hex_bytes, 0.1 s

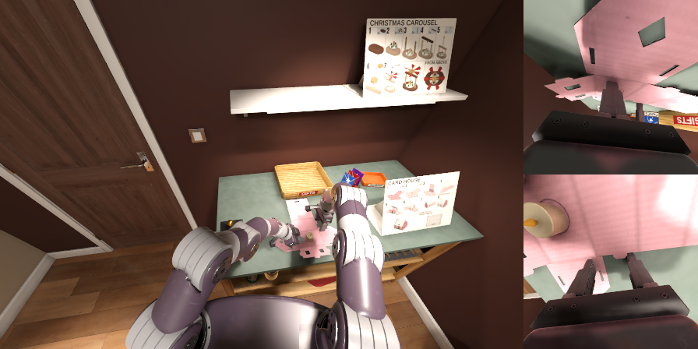R 319 849 516, 1 100 -4, -14 4 99, 57. L 197 844 421, 66 74 10, -14 -1 99, 0. Base. Camera 863, 0 68 73, 100 0 0

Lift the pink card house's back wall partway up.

8017F87F7800800800666800800800800800800FFF800800800
